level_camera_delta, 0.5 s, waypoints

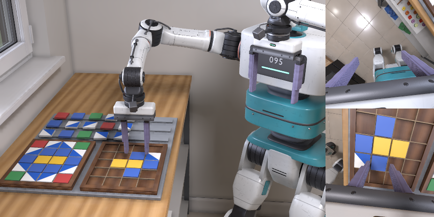R -103 735 1301, 0 100 0, -99 0 12, 57. L 314 504 1213, 0 100 0, -73 0 68, 128. Base. Camera 787, -1 41 91, 100 2 0

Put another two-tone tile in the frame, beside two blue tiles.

R444490628500504500500 L500500500
